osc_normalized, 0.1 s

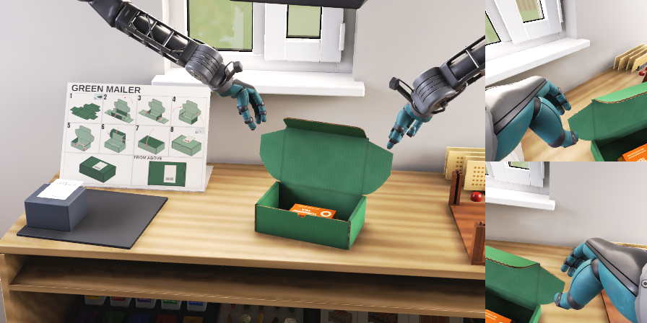R 58 -228 240, 3 42 -91, 100 -6 0, 40, tips 15 19 124, 24 74 126, 6 74 126, -10 40 66. L 74 129 240, -2 -42 -91, -100 7 -1, 40, tips 15 -19 125, 23 -74 125, 6 -74 125, -10 -41 66. Base. Camera -1631 -410 867, 88 30 -38, 32 -95 1

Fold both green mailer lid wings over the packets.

[0.000, 0.000, 0.000, 0.000, 0.000, 0.000, 0.17, 0.000, 0.000, 0.000, 0.000, 0.000, 0.000, 0.000, 0.000, 0.000, 0.000, 0.000, 0.000, 0.003, -0.001, 0.001, 0.000, 0.000, 0.000, 0.18, 0.000, 0.000, 0.000, 0.000, 0.000, 0.000, 0.000, 0.000, 0.000, 0.000, 0.000, 0.000, 0.000, 0.000, 0.000]
